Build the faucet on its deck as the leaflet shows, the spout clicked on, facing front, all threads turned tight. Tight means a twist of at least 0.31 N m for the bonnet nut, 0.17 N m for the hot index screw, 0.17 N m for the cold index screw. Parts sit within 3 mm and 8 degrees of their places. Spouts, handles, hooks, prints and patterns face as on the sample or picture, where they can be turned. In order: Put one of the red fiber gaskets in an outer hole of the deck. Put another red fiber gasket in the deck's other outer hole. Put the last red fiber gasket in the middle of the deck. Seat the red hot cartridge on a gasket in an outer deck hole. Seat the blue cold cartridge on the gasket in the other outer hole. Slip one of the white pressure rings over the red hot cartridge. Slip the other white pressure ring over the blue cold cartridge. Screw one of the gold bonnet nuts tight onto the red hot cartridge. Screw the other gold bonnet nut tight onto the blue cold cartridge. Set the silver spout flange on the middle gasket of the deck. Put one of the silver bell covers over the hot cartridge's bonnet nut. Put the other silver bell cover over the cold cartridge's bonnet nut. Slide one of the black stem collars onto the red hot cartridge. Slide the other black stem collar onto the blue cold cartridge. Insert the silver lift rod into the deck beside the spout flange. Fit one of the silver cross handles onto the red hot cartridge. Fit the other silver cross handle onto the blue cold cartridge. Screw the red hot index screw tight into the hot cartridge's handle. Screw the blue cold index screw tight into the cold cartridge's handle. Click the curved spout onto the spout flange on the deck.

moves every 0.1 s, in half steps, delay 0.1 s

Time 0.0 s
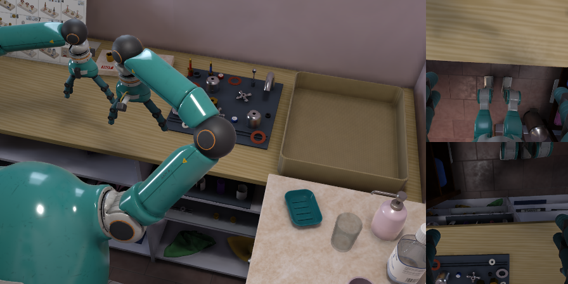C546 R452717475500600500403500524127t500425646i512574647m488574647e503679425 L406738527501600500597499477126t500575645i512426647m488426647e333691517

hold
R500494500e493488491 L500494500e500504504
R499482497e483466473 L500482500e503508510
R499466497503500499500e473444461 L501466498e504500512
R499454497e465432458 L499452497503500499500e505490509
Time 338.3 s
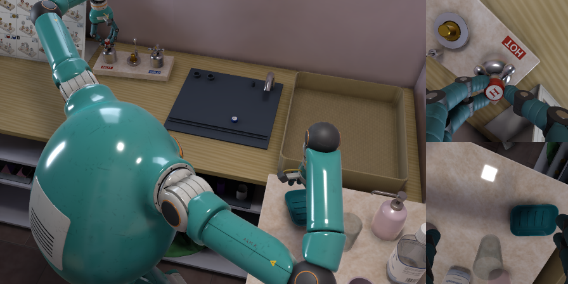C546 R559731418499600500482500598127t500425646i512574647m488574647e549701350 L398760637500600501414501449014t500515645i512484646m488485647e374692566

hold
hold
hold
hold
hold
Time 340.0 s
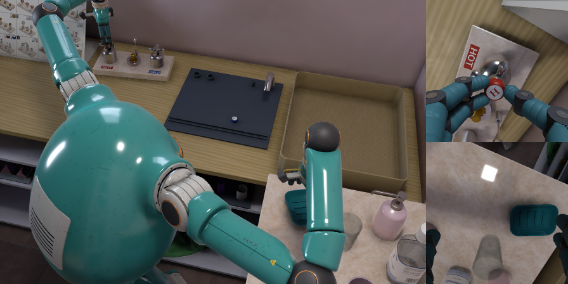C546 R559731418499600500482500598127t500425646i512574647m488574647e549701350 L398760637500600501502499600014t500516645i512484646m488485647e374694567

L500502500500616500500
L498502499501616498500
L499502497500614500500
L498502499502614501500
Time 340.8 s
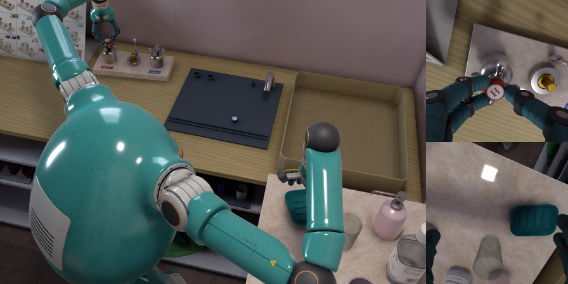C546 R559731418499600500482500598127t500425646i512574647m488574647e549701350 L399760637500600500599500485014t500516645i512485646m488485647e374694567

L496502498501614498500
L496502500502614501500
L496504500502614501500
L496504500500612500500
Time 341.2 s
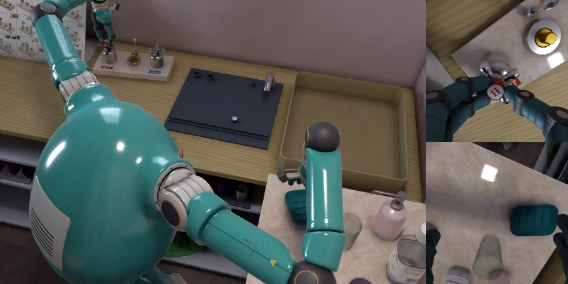C546 R559731418499600500482500598127t500425646i512574647m488574647e549701350 L398760636500600500553500415014t500516645i512485646m488486647e373694566

L496504500500600500500
L496504500500582500500
L497502501500548500500
hold
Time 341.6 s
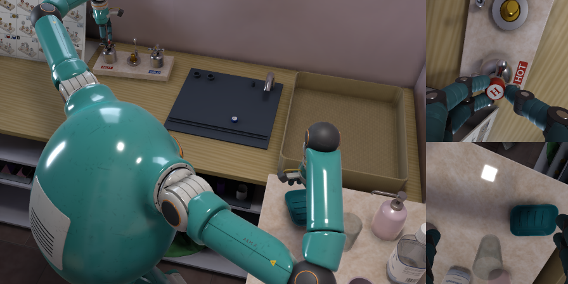C546 R559731418499600500482500598127t500425646i512574647m488574647e549701350 L398760636500600500498500400014t500516645i512484646m488486647e373694567

L498504499500502500500
hold
hold
L500500500500500500500
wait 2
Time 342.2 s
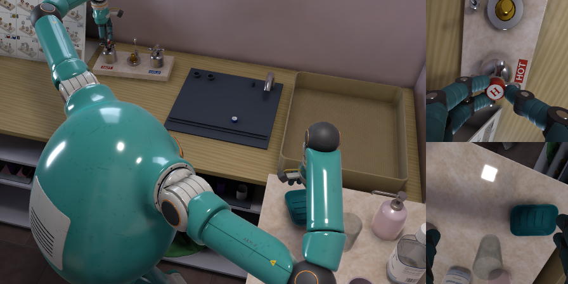C546 R559731418499600500482500598127t500425646i512574647m488574647e549701350 L398760636500600500496500400014t500516645i512484646m488486647e373694566

hold
L500500500
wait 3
Li500509497
L498502499t500494498i500504499m500504499
L497504501500498500500t500501500i500499500m500499500
L497502501500496500500t500502500i500499500m500498500
L497500501500490500500t500503500i500497500m500497500
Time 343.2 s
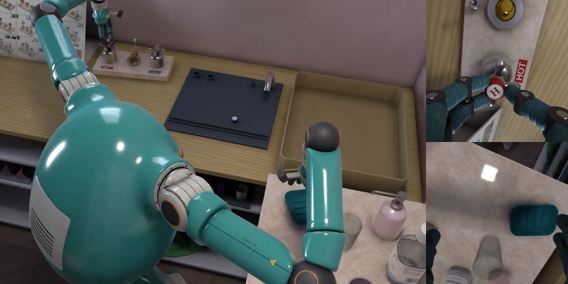C546 R559730418499600500482500598127t500425646i512574647m488574647e549701350 L398760636500600500497500400017t500517646i512483646m488484647e373694566

L499500502500466500500t500503500i500496500m500496500
L499500502500436500500t500506500i500493500m500493500
L502498501499410502500i500495500
L501498503499392502500t500503500i500498501
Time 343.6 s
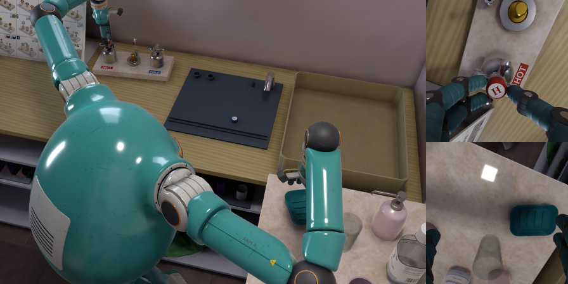C546 R559730418499600500482500598127t500425646i512574647m488574647e549701350 L398760637500600500531500405027t500522646i512478646m488479647e373694567

L501502503500384500500
L501500503500382500500
L499498502500382500500
L497500501497382501500
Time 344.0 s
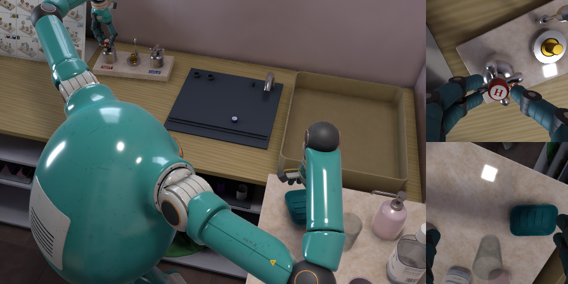C546 R559730418499600500482500598127t500425646i512574647m488574647e549701350 L398760637500600500592500462030t500524646i512477647m488477647e374694567

L497500501497382501500
L499502502500382500500
L497500501500382500500
L498500499499382502500
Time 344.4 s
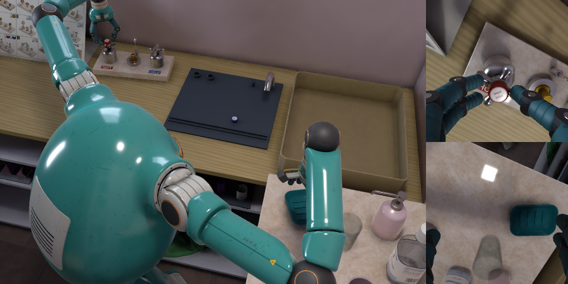C546 R559730418499600500482500598127t500425646i512574647m488574647e549701350 L398760637500600500588500547030t500524646i512477647m488476647e374694567

L500500500499382502500
L501500498500382500500
L499500497500382500500
L499500497498382499500
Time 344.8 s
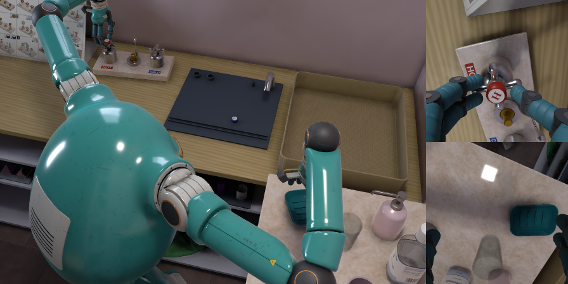C546 R559730418499600500482500598127t500425646i512574647m488574647e549701350 L397760637500600501520499598030t500524646i512477647m488476647e374693567

L501500498498382499500
L501500498499382502500
L502500496499382502500
L502500496500382500500
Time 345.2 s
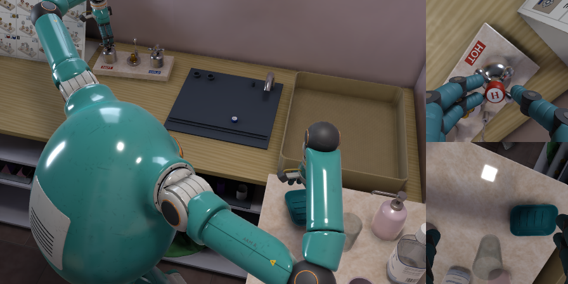C546 R559730418499600500482500598127t500425646i512574647m488574647e549701350 L397760637500600500437499578030t500524646i512477647m488476647e374692566

L503500499498382499500
L503500499498382499500
L503500499499382502500
L502500501499384502500
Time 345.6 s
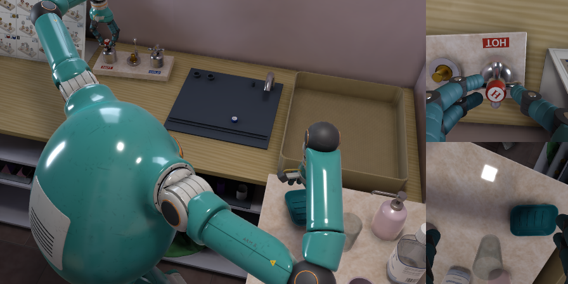C546 R559730418499600500482500598127t500425646i512574647m488574647e549701350 L398760636500600500400500501030t500524646i512477647m488476647e374692566

L504504502500396500500
L502504501500416500500
L500502500500452500500
L500500500500482500500
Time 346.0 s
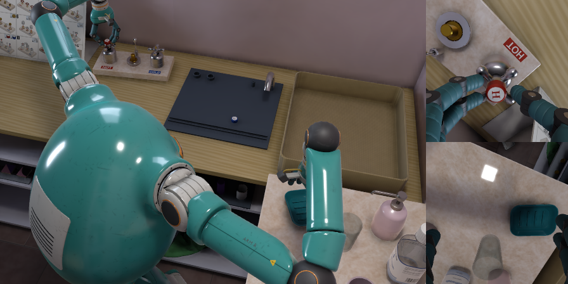C546 R559730418499600500482500598127t500425646i512574647m488574647e549701350 L398760636500600500423500437030t500524646i512477647m488476647e374692566

hold
hold
L503500499
Lt500495500i500505500m500505500
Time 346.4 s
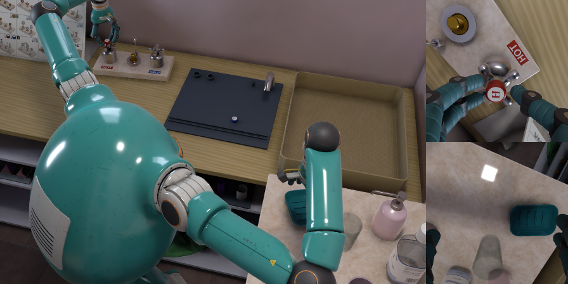C546 R559730418499600500482500598127t500425646i512574647m488574647e549701350 L399760636500600500425500434030t500524646i512477647m488476647e374692566

Li500506500m500506500
Lt500495500i500506500m500506500
Lt500495500i500506500m500506500
Lt500495500i500506500m500506500
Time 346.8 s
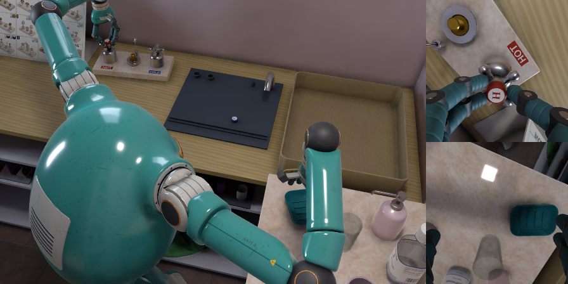C546 R559730418499600500482500598127t500425646i512574647m488574647e549701350 L399760636500600500425500434019t500519646i512483647m488482647e374692566

Lt500500499i500506499m500502499
Lt500500499i500507499
Lt500495498i500503499m500505498
Lt500489497i500505498m500509498
Lt500487496i500506497m500510497
L500500500500506500500
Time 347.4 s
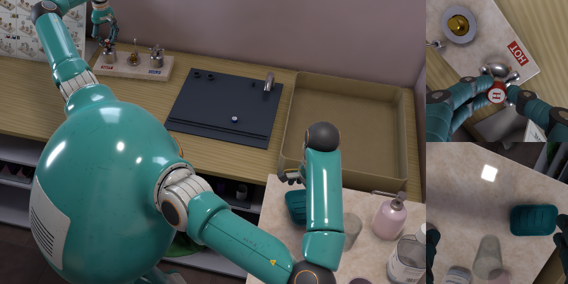C546 R559730418499600500482500598127t500425646i512574647m488574647e549701350 L399760636500600500425500434015t500518646i512488647m488484647e374692566

L500500500500532500500
L498500499500562500500
L497500501501588498500
L497500501501602498500
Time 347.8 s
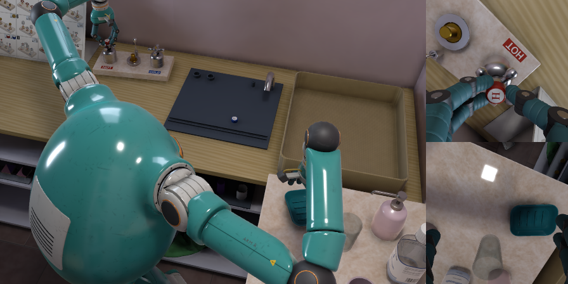C546 R559730418499600500482500598127t500425646i512574647m488574647e549701350 L398760636500600500408500461014t500517646i512488647m488484647e374692566

L497500501500608500500
L499500502500610500500i500507497m500510496
L499500502500610500500t500488495m500511496
L499500502501610498500t500487495i500508497m500512496
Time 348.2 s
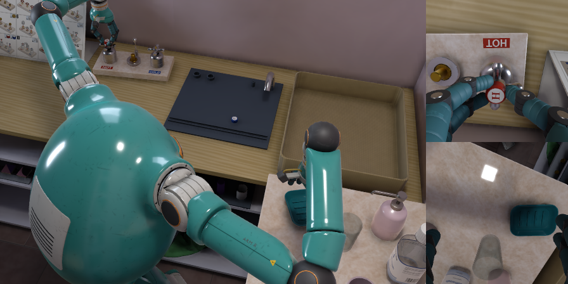C546 R559730418499600500482500598127t500425646i512574647m488574647e549701350 L398760636500600500408500540014t500517646i512488646m488484647e374693567

L499500502501610498500t500486495i500509497
L501500503503610499500
L501500503502610501500
L501500503500610500500m500513495
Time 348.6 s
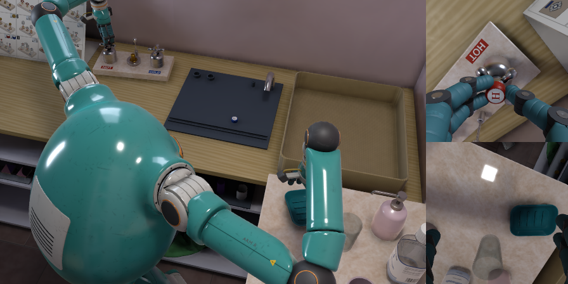C546 R559730418499600500482500598127t500425646i512574647m488574647e549701350 L398760637500600500466500594014t500517646i512488646m488484647e374693567

L501500503500610500500
L504500502501610498500t500490497i500505498m500510497
L504500502501608498500t500489496i500506497
L502500501500608500500m500511496
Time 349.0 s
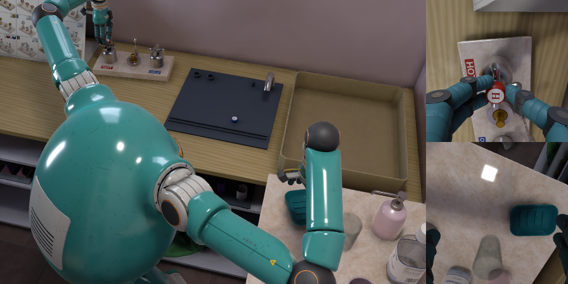C546 R559730418499600500482500598127t500425646i512574647m488574647e549701350 L398760637500600500537500593014t500517646i512488647m488484647e374695567

L503500499502610501500t500487495i500508497m500512496
L503500499501610498500t500489496i500506498m500511496
L503500499501610498500i500507498
L503500499500610500500t500487495i500508497m500512496
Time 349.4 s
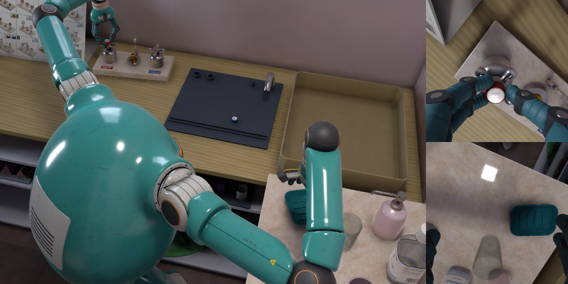C546 R559730418499600500482500598127t500425646i512574647m488574647e549701350 L399760638500600500596500528014t500517646i512488646m488484647e374696567

L503500499502610501500t500486494i500509497m500513495
L501500498500610500500
L501500498501610498500
L501500498501608498500
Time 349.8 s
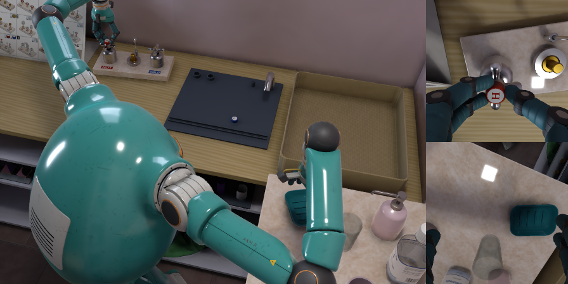C546 R559730418499600500482500598127t500425646i512574647m488574647e549701350 L399760637500600500586500448013t500516646i512488646m488484647e374696567

L499498497503608499500
L499500497502608501500
L499500497500596500500
L498500499500578500500
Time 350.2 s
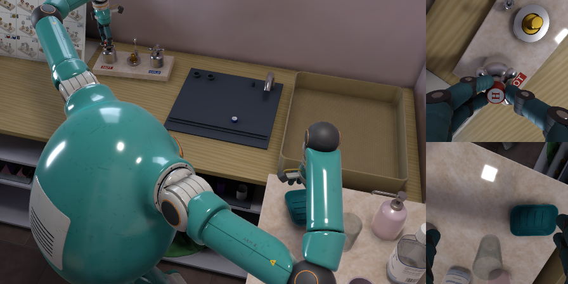C546 R559730418499600500482500598127t500425646i512574647m488574647e549701350 L399761637500600500523500403013t500517646i512488646m488484647e373696567

L498500499500546500500
hold
L500500500500502500500
hold
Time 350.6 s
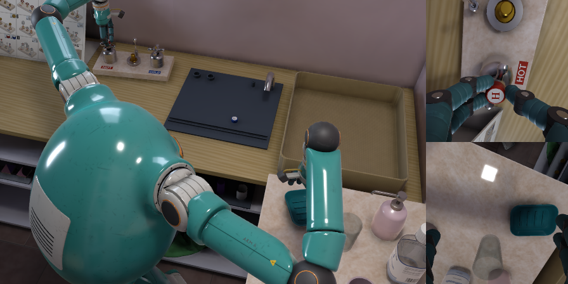C546 R559730418499600500482500598127t500425646i512574647m488574647e549701350 L399761636500600500495500400013t500517646i512488647m488484647e373696567

Lt500490496i500506498m500510497
Lt500496499i500502499m500503499
L498498499500498500500t500501500i500499500m500499500
L498496499t500502500i500498500m500498500
L499494502500492500500t500503500i500497500m500497500
L499494502500466500500t500504500i500496500m500496500
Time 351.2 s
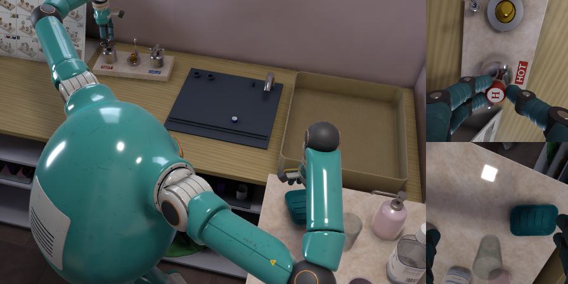C546 R559730418499600500482500598127t500425646i512574647m488574647e549701350 L399760636500600500496500400018t500519646i512486647m488482648e373695567

L500498500500436500500t500505499i500491499m500496499
L502500501500410500500t500503499i500493499
L501500503500392500500t500501500i500496500m500499500
L498500504498384499500
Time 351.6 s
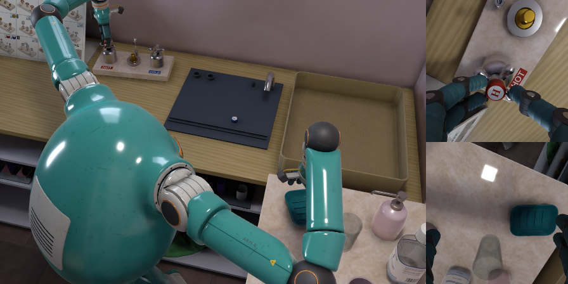C546 R559730418499600500482500598127t500425646i512574647m488574647e549701350 L399759637500600501547500412028t500523645i512479646m488478647e373695567

L499500502498382499500m500501500
L499500502499382502500
L499500502499382502500
L499500502500382500500
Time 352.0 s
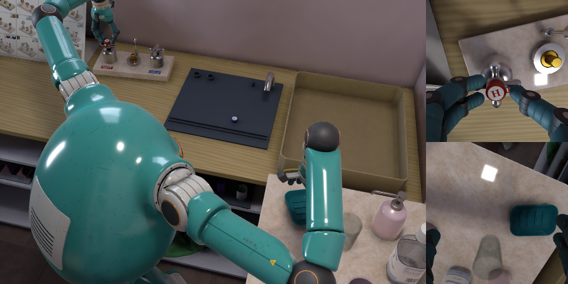C546 R559730418499600500482500598127t500425646i512574647m488574647e549701350 L399759637500600500598500481028t500523646i512478647m488478647e374696567

L497500501500382500500
L496500498497382501500
L498500499497382501500
L498500499500382500500
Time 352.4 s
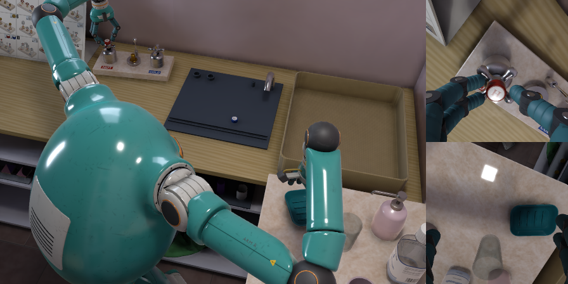C546 R559730418499600500482500598127t500425646i512574647m488574647e549701350 L398759637500600500577500563027t500523646i512478647m488479647e374695567

L498500499500382500500
L496500498499382502500
L499500497499382502500
L501498498500382500500
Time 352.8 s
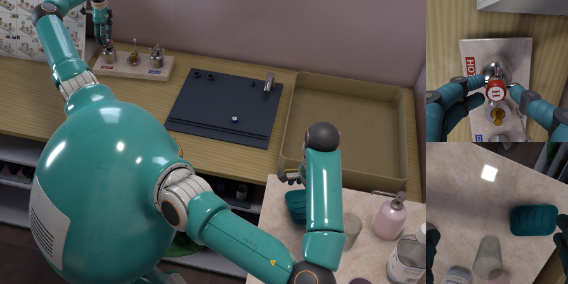C546 R559730418499600500482500598127t500425646i512574647m488574647e549701350 L398760637500600500500500600027t500523646i512478647m488479647e374693567

L501500498498382499500
L499502497498382499500
L501500498499382502500
L501498498499382502500
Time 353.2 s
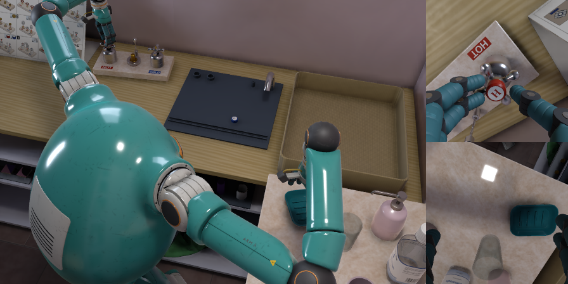C546 R559730418499600500482500598127t500425646i512574647m488574647e549701350 L398760637500600500423500564027t500523646i512478647m488479647e374692566

L503500499500382500500
L503500499500382500500
L503500499498384499500
L503502499498396499500
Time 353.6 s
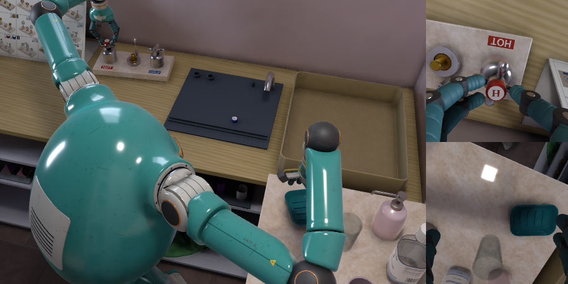C546 R559730418499600500482500598127t500425646i512574647m488574647e549701350 L398759636500600501402500481027t500523646i512478647m488479647e374692566

L500504500500416500500
L500504500500450500500
hold
hold
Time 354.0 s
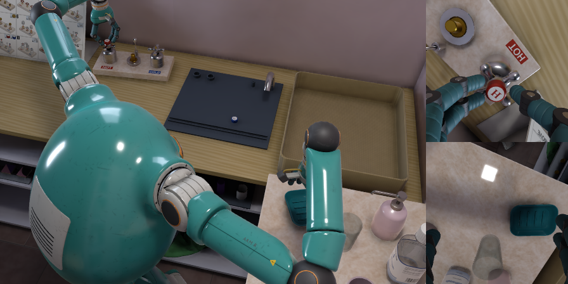C546 R559730418499600500482500598127t500425646i512574647m488574647e549701350 L398760636500600500423500437027t500523646i512478647m488479647e374692566

hold
Lt500494500i500505500m500506500
hold
Lt500494500i500505500m500506500
Lt500499500i500505500m500503500
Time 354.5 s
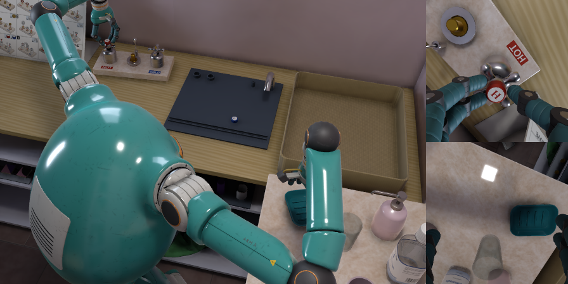C546 R559730418499600500482500598127t500425646i512574647m488574647e549701350 L398760636500600500423500436020t500519646i512481647m488482647e374692566

Li500505500m500501499
Li500505500
Li500503500
L500500500t500488495i500507497m500510497
Lt500480491i500513494m500516494
Lt500479491i500514494m500517494
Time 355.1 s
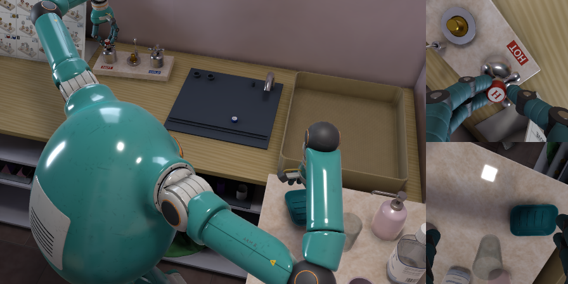C546 R559730418499600500482500598127t500425646i512574647m488574647e549701350 L398760636500600500423500436014t500517645i512488646m488484646e374692566

L500498500500518500500i500513494
L499498502500550500500
L499500502500582500500
L497500501502604501500
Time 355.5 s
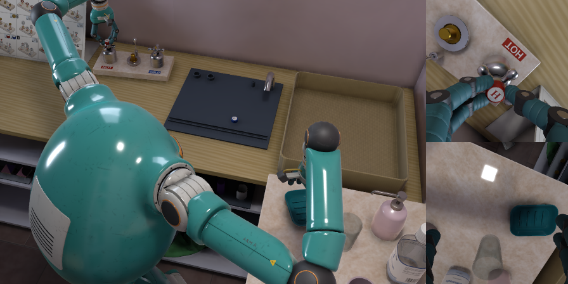C546 R559730418499600500482500598127t500425646i512574647m488574647e549701350 L398760636500600500406500465013t500517645i512488646m488484646e374693567

L497500501503614499500t500478490i500514494m500518493
L499500502501618498500t500476488i500516492m500520491
L499500502500618500500t500474486i500518491m500522490
L499500502500618500500
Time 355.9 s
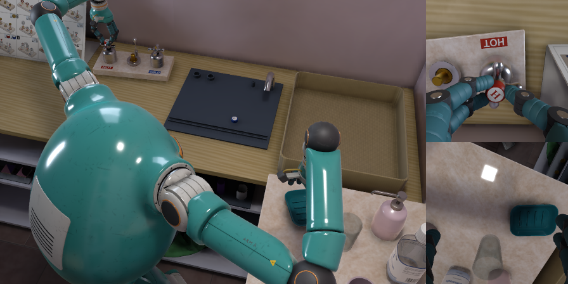C546 R559730418499600500482500598127t500425646i512574647m488574647e549701350 L398760637500600500413500549013t500516645i512488646m488484646e374693566

L499500502500618500500
L501500503500618500500
L501500503503618499500
L501498503503618499500
